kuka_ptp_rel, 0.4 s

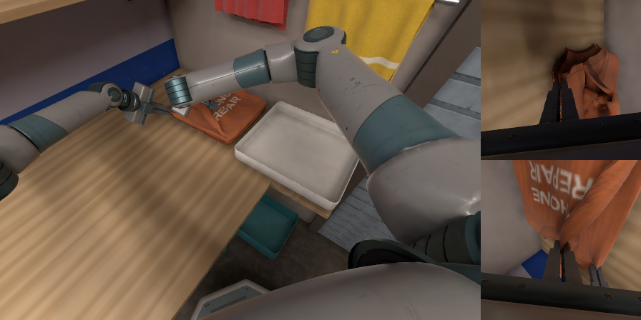R joints 89 18 -107 89 -144 76 -134, 821 -94 917, 76 -19 -63, -36 67 -64, 4. L joints 75 20 -86 60 94 -38 -112, 855 12 855, 41 -58 -71, 41 -58 71, 4. Torso joints 687. Base. Head -20 52. Camera 128 -26 1405, 57 -21 -79, -34 -94 0

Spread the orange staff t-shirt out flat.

R: PTP_REL {A1 1.18, A2 -1.17, A3 1.01, A4 -0.42, A5 2.40, A6 4.52, A7 1.78}
R: GRIP(0.9)
L: PTP_REL {A1 1.18, A2 6.44, A3 -2.69, A4 10.53, A5 -4.97, A6 3.92, A7 9.75}
L: GRIP(1.4)
